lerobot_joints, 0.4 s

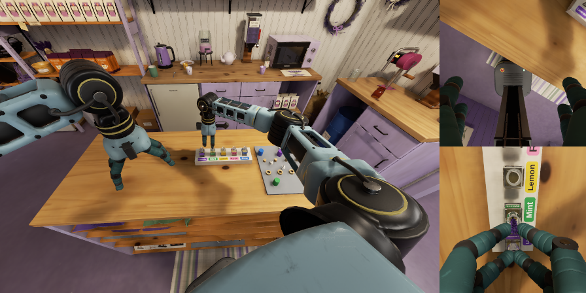R joints 70 39 -73 66 -102 86 55, 569 -268 116, -1 5 -100, -86 51 3, 4, tips 19 -8 132, 19 12 132, -19 7 130, -19 -6 130. L joints 104 18 -86 96 -76 97 -10, 409 8 313, 0 0 -100, 0 -100 0, 112, tips 19 66 131, 19 -66 131, -19 -66 131, -19 66 131. Torso joints 834. Head -33 47. Camera 113 -37 637, 57 -37 -73, -54 -84 0
{"right_j1.pos": 70.3, "right_j2.pos": 39.4, "right_j3.pos": -73.4, "right_j4.pos": 66.2, "right_j5.pos": -102.0, "right_j6.pos": 86.4, "right_j7.pos": 55.3, "right_grip.pos": 4, "right_thumb_x.pos": 18.6, "right_thumb_y.pos": -8.3, "right_thumb_z.pos": 131.7, "right_index_x.pos": 18.6, "right_index_y.pos": 12.2, "right_index_z.pos": 131.9, "right_middle_x.pos": -18.6, "right_middle_y.pos": 6.9, "right_middle_z.pos": 130.2, "right_ring_x.pos": -18.6, "right_ring_y.pos": -5.5, "right_ring_z.pos": 130.3, "left_j1.pos": 103.8, "left_j2.pos": 17.8, "left_j3.pos": -86.1, "left_j4.pos": 96.2, "left_j5.pos": -76.0, "left_j6.pos": 96.8, "left_j7.pos": -10.3, "left_grip.pos": 100, "left_thumb_x.pos": 18.6, "left_thumb_y.pos": 66.1, "left_thumb_z.pos": 131.0, "left_index_x.pos": 18.6, "left_index_y.pos": -66.1, "left_index_z.pos": 131.0, "left_middle_x.pos": -18.6, "left_middle_y.pos": -66.1, "left_middle_z.pos": 131.0, "left_ring_x.pos": -18.6, "left_ring_y.pos": 66.1, "left_ring_z.pos": 131.0, "t1.pos": 833.9, "pan.pos": -32.9, "tilt.pos": 47.1}

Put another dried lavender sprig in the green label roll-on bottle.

{"right_j1.pos": 68.9, "right_j2.pos": 39.2, "right_j3.pos": -73.8, "right_j4.pos": 65.9, "right_j5.pos": -102.7, "right_j6.pos": 84.5, "right_j7.pos": 55.2, "right_grip.pos": 0, "right_thumb_x.pos": 18.6, "right_thumb_y.pos": -2.6, "right_thumb_z.pos": 129.6, "right_index_x.pos": 18.6, "right_index_y.pos": 3.3, "right_index_z.pos": 127.9, "right_middle_x.pos": -18.6, "right_middle_y.pos": 1.7, "right_middle_z.pos": 127.6, "right_ring_x.pos": -18.6, "right_ring_y.pos": -0.4, "right_ring_z.pos": 127.8, "left_j1.pos": 103.8, "left_j2.pos": 17.8, "left_j3.pos": -86.1, "left_j4.pos": 96.2, "left_j5.pos": -76.0, "left_j6.pos": 96.8, "left_j7.pos": -10.3, "left_grip.pos": 100, "left_thumb_x.pos": 18.6, "left_thumb_y.pos": 66.1, "left_thumb_z.pos": 131.0, "left_index_x.pos": 18.6, "left_index_y.pos": -66.1, "left_index_z.pos": 131.0, "left_middle_x.pos": -18.6, "left_middle_y.pos": -66.1, "left_middle_z.pos": 131.0, "left_ring_x.pos": -18.6, "left_ring_y.pos": 66.1, "left_ring_z.pos": 131.0, "t1.pos": 833.9, "pan.pos": -32.9, "tilt.pos": 47.1}
